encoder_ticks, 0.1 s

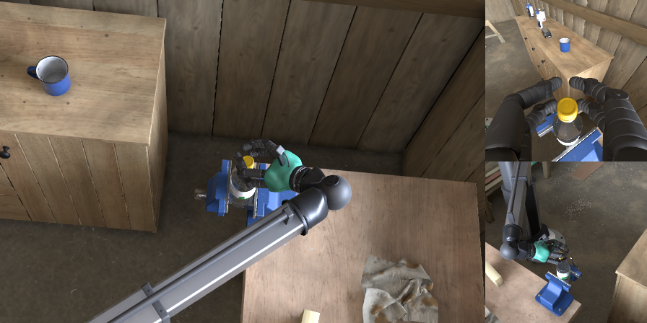R joints 52 280 304 61 -108 -10, 824 -650 1175, 47 75 -46, 85 -53 0, 8, tips 18 -12 145, 18 12 145, -18 22 147, -18 -20 147. Torso joints 958. Camera 121 -580 2679, 42 -4 -91, 7 -99 7
2637,280,304,2744,824,1937,8,18,-12,145,18,12,145,-18,22,147,-18,-20,147,958

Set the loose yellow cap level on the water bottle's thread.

2641,267,291,2753,891,1975,0,18,-6,143,18,3,141,-18,3,140,-18,-2,140,958
